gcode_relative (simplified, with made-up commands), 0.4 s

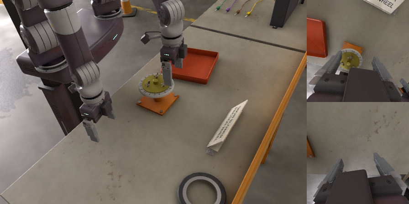R 292 -289 117, 0 0 -100, 0 -100 0, 94. L 449 -41 190, 0 0 -100, 0 -100 0, 94. Base. Camera 722 -711 750, -35 63 -69, 91 40 -9

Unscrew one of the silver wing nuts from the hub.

T1 G91 G1 X-0.4 Y-4.5 Z-1.2 A0.1 B0.0 C0.0 S94.0
T2 G91 G1 X-0.5 Y-4.8 Z0.0 A0.2 B0.0 C0.0 S94.0
M100 (base) 0.5 3.1 -0.2
